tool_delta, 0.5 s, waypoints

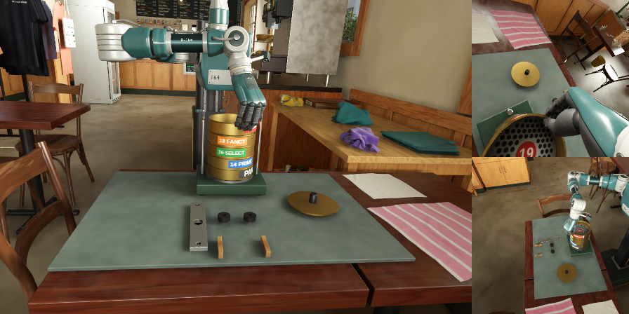R 43 189 826, -14 97 21, 59 26 -77, 0, tips 15 41 124, 21 53 126, 4 52 125, -12 47 121, -28 49 109. Base. Camera 412, 2 33 95, 100 -6 0

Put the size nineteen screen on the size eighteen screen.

R500500502500500500502t500497500i500504500m500503500r500504500l500504500 B500500500
